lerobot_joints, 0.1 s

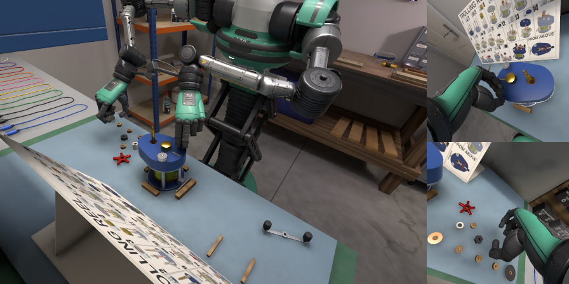R joints 89 65 -109 115 39 -52 73, 492 -234 94, 1 0 -100, 100 -1 1, 19, tips 17 24 106, 17 71 107, 7 43 74, -10 40 66, -21 39 59. L joints 72 23 -82 104 34 -111 111, 476 48 150, 2 2 -100, -77 -64 -3, 17, tips 14 -31 124, 24 -63 125, 6 -63 125, -10 -42 56, -22 -42 51. Torso joints 292. Base. Camera 857 358 525, -70 -38 -60, -56 82 12
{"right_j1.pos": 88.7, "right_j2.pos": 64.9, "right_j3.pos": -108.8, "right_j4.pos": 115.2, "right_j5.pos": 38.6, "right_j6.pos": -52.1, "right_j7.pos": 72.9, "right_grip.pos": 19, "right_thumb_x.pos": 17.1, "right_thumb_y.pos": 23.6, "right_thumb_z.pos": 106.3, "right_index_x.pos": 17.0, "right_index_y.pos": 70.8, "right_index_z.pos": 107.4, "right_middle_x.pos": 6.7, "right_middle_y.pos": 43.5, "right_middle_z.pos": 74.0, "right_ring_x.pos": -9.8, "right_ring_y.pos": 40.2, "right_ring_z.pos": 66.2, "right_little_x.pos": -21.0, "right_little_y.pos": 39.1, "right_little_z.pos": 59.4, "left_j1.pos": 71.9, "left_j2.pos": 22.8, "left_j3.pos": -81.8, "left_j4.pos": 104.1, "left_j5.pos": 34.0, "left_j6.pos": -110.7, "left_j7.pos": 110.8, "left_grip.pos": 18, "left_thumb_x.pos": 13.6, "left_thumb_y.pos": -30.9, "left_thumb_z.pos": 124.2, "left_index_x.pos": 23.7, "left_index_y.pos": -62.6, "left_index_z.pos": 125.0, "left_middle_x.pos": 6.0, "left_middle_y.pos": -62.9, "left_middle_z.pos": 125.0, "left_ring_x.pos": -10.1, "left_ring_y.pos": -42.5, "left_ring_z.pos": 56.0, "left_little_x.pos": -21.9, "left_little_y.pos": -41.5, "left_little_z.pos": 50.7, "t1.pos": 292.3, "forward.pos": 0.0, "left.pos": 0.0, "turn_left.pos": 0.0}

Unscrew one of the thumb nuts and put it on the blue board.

{"right_j1.pos": 88.6, "right_j2.pos": 64.8, "right_j3.pos": -108.9, "right_j4.pos": 115.1, "right_j5.pos": 38.5, "right_j6.pos": -52.1, "right_j7.pos": 73.0, "right_grip.pos": 19, "right_thumb_x.pos": 17.1, "right_thumb_y.pos": 24.2, "right_thumb_z.pos": 107.0, "right_index_x.pos": 17.0, "right_index_y.pos": 70.5, "right_index_z.pos": 107.8, "right_middle_x.pos": 6.7, "right_middle_y.pos": 43.5, "right_middle_z.pos": 74.1, "right_ring_x.pos": -9.8, "right_ring_y.pos": 39.9, "right_ring_z.pos": 65.9, "right_little_x.pos": -21.0, "right_little_y.pos": 38.7, "right_little_z.pos": 59.7, "left_j1.pos": 74.8, "left_j2.pos": 23.9, "left_j3.pos": -84.8, "left_j4.pos": 104.9, "left_j5.pos": 36.3, "left_j6.pos": -108.1, "left_j7.pos": 110.4, "left_grip.pos": 18, "left_thumb_x.pos": 14.6, "left_thumb_y.pos": -30.1, "left_thumb_z.pos": 124.2, "left_index_x.pos": 23.6, "left_index_y.pos": -64.1, "left_index_z.pos": 125.0, "left_middle_x.pos": 6.0, "left_middle_y.pos": -63.3, "left_middle_z.pos": 124.4, "left_ring_x.pos": -10.1, "left_ring_y.pos": -41.5, "left_ring_z.pos": 56.0, "left_little_x.pos": -21.7, "left_little_y.pos": -40.7, "left_little_z.pos": 52.0, "t1.pos": 292.7, "forward.pos": 0.1, "left.pos": 0.1, "turn_left.pos": 0.0}
